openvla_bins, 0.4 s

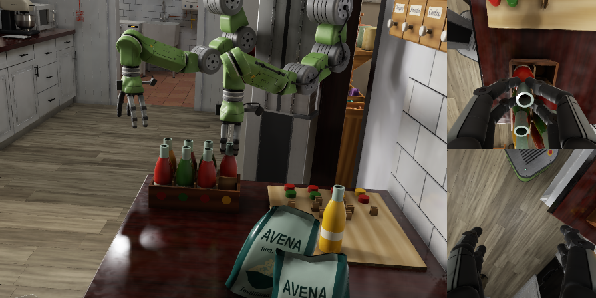R -318 -107 1570, -6 94 33, 53 31 -79, 126, tips 18 -74 147, 18 74 147, -18 74 147, -18 -74 147. L 18 1 1339, -6 94 33, -5 32 -95, 6, tips 19 13 145, 18 -9 145, -18 -10 145, -18 11 145. Base. Camera 604, 6 -94 -33

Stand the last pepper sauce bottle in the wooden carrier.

128 128 128 128 128 128 255 128 128 128 128 128 128 128 128 128 128 128 128 132 96 114 128 128 128 58 128 129 128 128 127 128 128 127 128 128 129 128 128 128 128
